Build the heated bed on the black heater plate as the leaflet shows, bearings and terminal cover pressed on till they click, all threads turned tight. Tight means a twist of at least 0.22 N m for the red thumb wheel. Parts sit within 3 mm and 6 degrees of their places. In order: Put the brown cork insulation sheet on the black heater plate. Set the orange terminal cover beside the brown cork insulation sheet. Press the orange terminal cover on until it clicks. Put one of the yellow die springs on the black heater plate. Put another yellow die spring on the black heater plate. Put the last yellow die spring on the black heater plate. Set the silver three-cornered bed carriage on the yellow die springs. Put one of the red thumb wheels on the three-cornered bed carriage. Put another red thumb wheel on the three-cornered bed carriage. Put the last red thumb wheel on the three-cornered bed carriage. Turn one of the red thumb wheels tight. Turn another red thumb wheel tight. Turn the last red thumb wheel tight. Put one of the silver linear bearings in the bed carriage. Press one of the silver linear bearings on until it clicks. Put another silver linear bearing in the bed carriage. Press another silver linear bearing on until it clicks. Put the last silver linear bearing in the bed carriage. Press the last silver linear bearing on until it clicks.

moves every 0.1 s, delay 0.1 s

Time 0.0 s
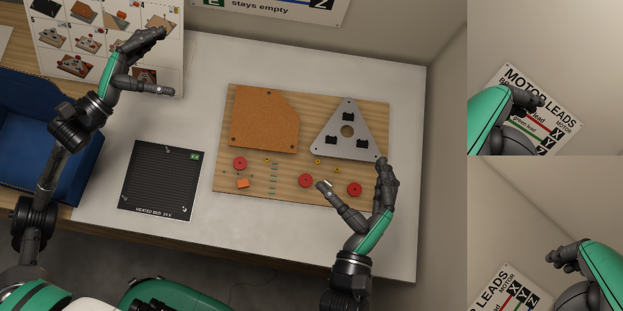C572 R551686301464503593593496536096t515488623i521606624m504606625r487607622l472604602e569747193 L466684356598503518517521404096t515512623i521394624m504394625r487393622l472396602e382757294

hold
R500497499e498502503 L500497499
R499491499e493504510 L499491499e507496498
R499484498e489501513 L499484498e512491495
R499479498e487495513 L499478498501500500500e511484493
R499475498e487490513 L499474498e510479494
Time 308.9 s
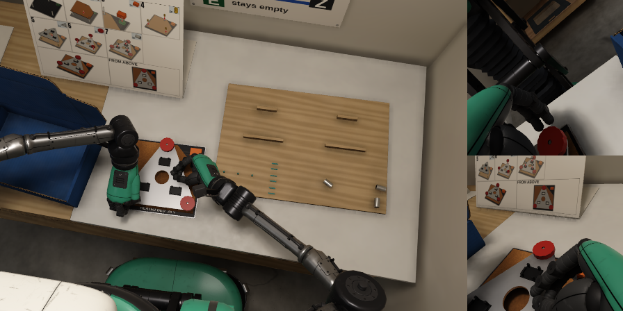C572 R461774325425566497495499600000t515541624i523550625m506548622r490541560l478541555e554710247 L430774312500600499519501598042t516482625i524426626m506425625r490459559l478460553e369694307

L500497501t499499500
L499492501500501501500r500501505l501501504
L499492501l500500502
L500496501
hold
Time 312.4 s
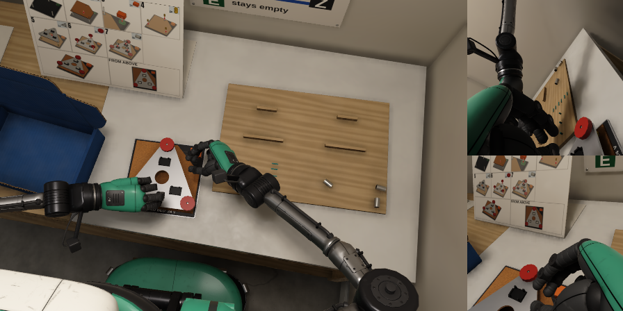C572 R473757327425566495494502600011t515534624i524560625m506560626r490540566l478539560e561691247 L451757307544584532410543512006t515464624i524443626m506443625r490460566l479461560e329704279

L494498500499485489500
L492498500498484489500
L490498500498484488500
L488497500498485488500
L485498500497485488500
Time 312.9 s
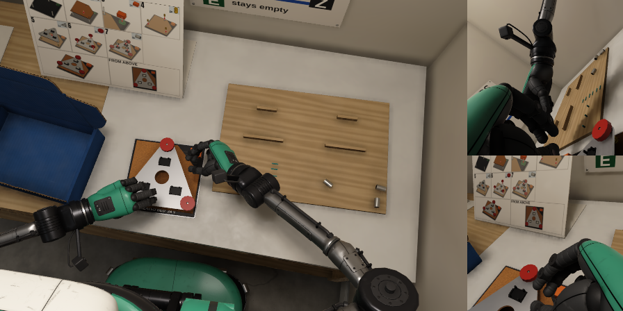C572 R473757327425566495494502600011t515534624i524560625m506560626r490540566l478539560e561691247 L448755306550575542421560486006t515464624i524443626m506443625r490460566l479461560e327721254

L482499501495486488500
L479499501494487487500
L475498502493488487500
L470499503492488487500
L466499504491490487500
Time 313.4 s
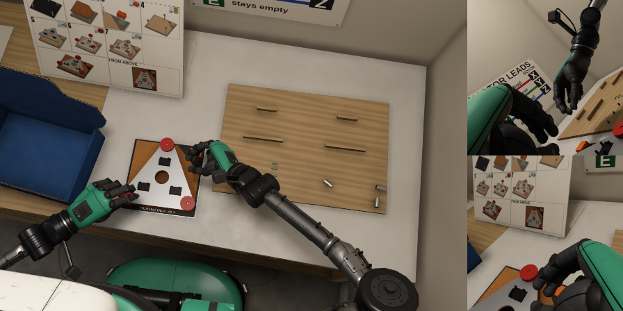C572 R473757327425566495494502600011t515534624i524560625m506560626r490540566l478539560e561691247 L436753307556568547443573462006t515464624i524443626m506443625r490460566l479461560e329725228

L463499504489492488500
L463500505489494489500
L466501505489496491500
L475501504492498494500
L488500503
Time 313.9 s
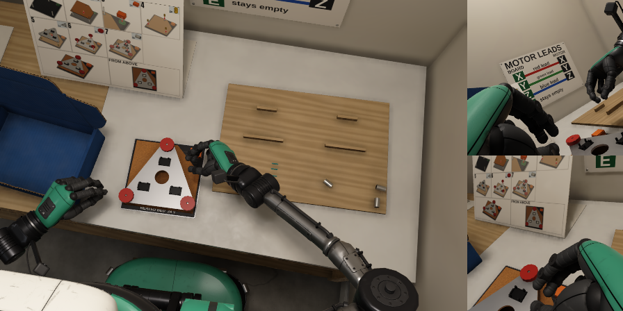C572 R473757327425566495494502600011t515534624i524560625m506560626r490540566l478539560e561691247 L418753308564565541462573443006t515464624i524443626m506443625r490460566l479461560e322714220

hold
hold
hold
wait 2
L499500500
L499499499
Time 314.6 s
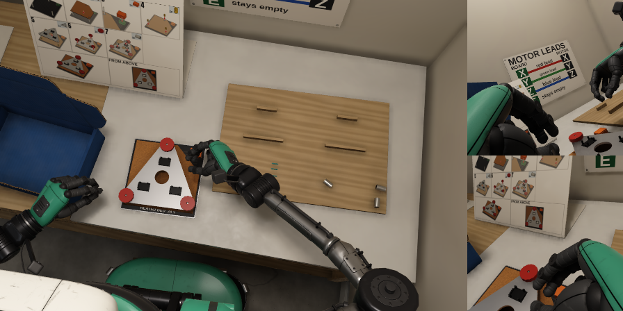C572 R473757327426566495494502600011t515534624i524560625m506560626r490540566l478539560e561691247 L416753309565565540464573442006t515464624i524443626m506443625r490460566l479461560e321711220

hold
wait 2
Rt500499501i500502501m500499499
Rt500491502i500512503m500495496
Rt499475503i497528503m499483477
Rt500462500i494538499m500482460 L500500500
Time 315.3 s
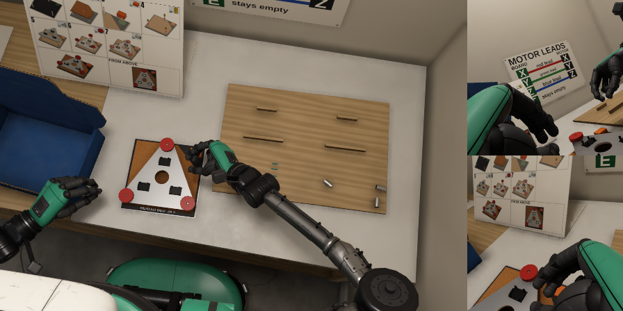C572 R473757327425566495494502600014t515532625i524563627m506558624r490540566l478539560e561691247 L416753309565565540464573442006t515464624i524443626m506443625r490460566l479461560e321711220

Rt500463497i494533496m500492461
Ri494519495m501501472
hold
hold
hold
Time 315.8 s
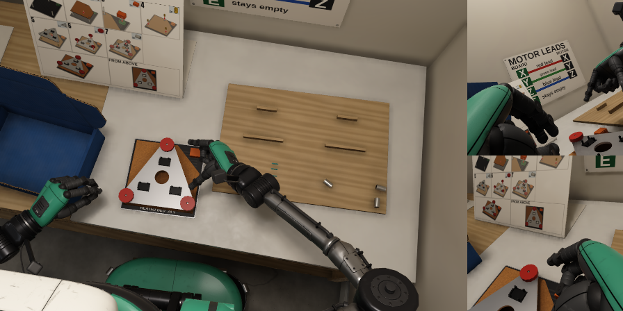C572 R473757327425566495494502600070t515489623i516603625m506544575r490540566l478539560e561691247 L416753309565565540464573442006t515464624i524443626m506443625r490460566l479461560e321711220

hold
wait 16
R518500498499503498500t500509501i500496501
R535499496499505495500t500514501i500490501
R543498495499506494500t500515501i500488501
R542499495499506494500t500513500
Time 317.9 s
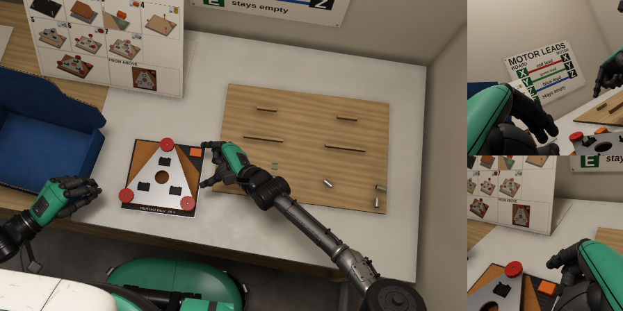C572 R482757326428570498499503600057t515498624i515596626m506544574r490540566l478539560e563689243 L416753309565565540464573442006t515464624i524443626m506443625r490460566l479461560e321711220

R542500496499507494500t500513500i500491499
R542500496498507494500t500514500i500490499
R542499496498506494500t500513500i500490500
R542499496499506493500t500510500i500488500
R542499496499506493500t500509500i500488500
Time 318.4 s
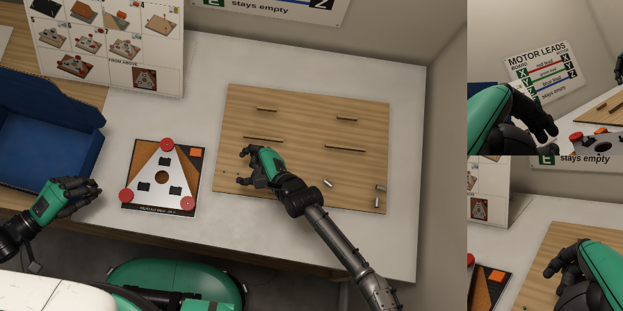C572 R508757324438578505513505599027t515520624i515579626m506544574r490540566l478539560e566682228 L416753309565565540464573442006t515464624i524443626m506443625r490460566l479461560e321711220

R542499496499506494500t500507500i500488500
R542499496499506494500t500504499i500494499
R542500496499506494500t500499500i499499500
R541500496498506494500t500499500i500498500
R539500496498507493500t501511498i501488498m500500498r500500498l501500499
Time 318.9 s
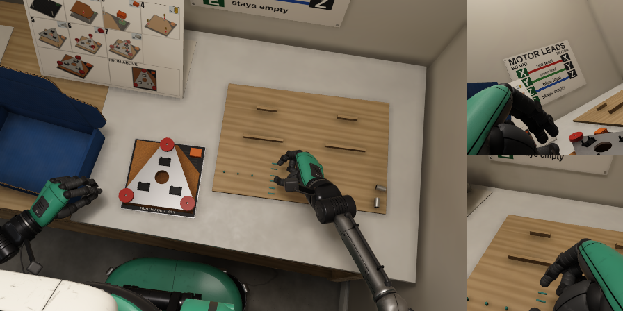C572 R528757322447584509524504597017t515525624i515569625m506544574r490540566l478539560e566679221 L416753309565565540464573442006t515464624i524443626m506443625r490460566l479461560e321711220

R536502496499507493500t500501500i500499500m500500501r501500500l501500500
R534505496499506494500t500505499i500495499m500500501r501500500
R537512496499506494500t499496501i499505501r500500501
R541518496498507493500t500498501
R537523497498506494500
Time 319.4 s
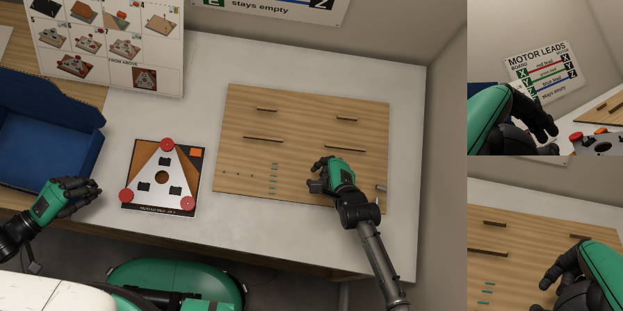C572 R548761320458590513535503593011t515529624i515565625m506544574r490540566l479539559e566677217 L416753309565565540464573442006t515464624i524443626m506443625r490460566l479461560e321711220

R531525497499506494500
R525523498499505495500
R520518498500504496500 L500500500
R512510499500503497500
hold
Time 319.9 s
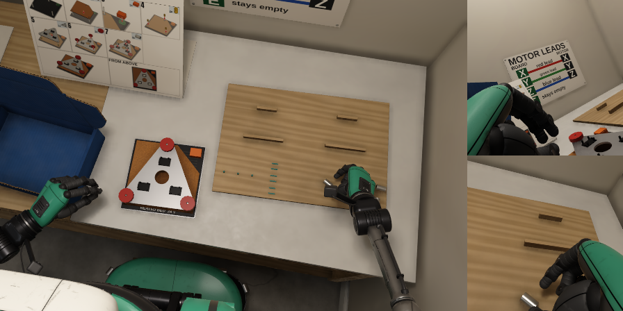C572 R563773319467593514544502590013t515527625i515566625m506544575r490540566l479539560e566679221 L416753309565565540464573442006t515464624i524443626m506443625r490460566l479461560e321711220

R501500500
hold
R500500500500501500500
R498503501500505500500
R495506502499511500500
